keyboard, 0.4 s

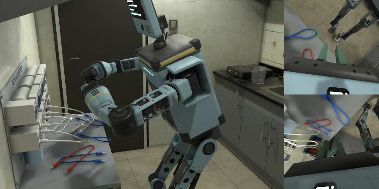R -284 569 1526, 15 74 -66, 66 42 62, 26. L -167 590 1358, 33 90 30, 76 -7 -64, 25. Base. Camera 1532, 0 31 95, 100 1 0

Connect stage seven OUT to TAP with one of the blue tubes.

L> d23 f71 s14 i3 e28 j2
